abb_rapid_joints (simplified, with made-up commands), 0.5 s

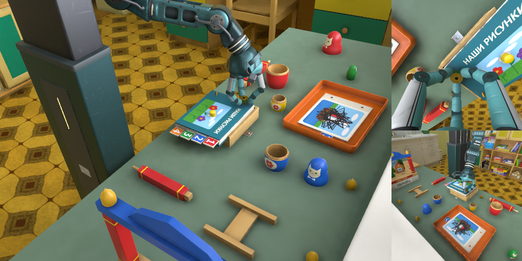R joints 65 -3 83 -11 -41 -163, 213 -312 77, 0 0 -100, -24 97 0, 20, tips 0 -18 151, 16 9 151, -16 9 151. Torso joints 837. Base. Camera -541 -765 670, 59 51 -63, 61 -79 -7
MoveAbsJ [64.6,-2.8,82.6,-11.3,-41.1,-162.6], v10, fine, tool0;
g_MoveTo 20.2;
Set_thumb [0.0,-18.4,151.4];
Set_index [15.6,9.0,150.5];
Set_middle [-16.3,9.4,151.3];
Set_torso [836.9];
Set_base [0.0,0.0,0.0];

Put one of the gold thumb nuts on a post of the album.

MoveAbsJ [64.1,-2.5,81.6,-12.9,-40.8,-160.3], v20, fine, tool0;
g_MoveTo 5.4;
Set_thumb [0.0,-6.5,145.5];
Set_index [2.1,-2.0,142.0];
Set_middle [-2.8,-0.6,143.3];
